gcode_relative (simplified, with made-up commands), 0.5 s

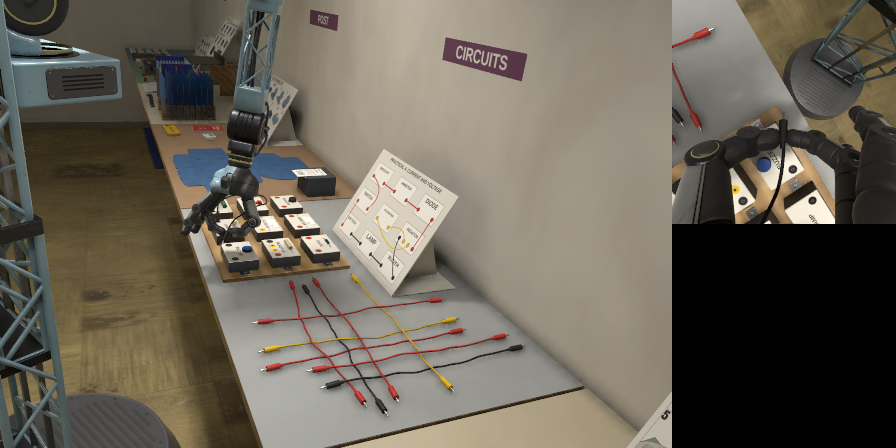R 383 -195 117, -31 -9 -95, -47 88 7, 5, tips 0 -16 156, 30 93 176, 0 12 160, -30 94 177. Base. Camera -431 -1201 712, 72 58 -39, 65 -76 8

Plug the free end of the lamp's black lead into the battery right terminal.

G91 G1 X26.1 Y110.2 Z1.8 A7.1 B-11.8 C-23.2 S0.0
M100 (thumb) 0.0 2.6 -1.1
M100 (middle) 0.0 -2.5 -1.6
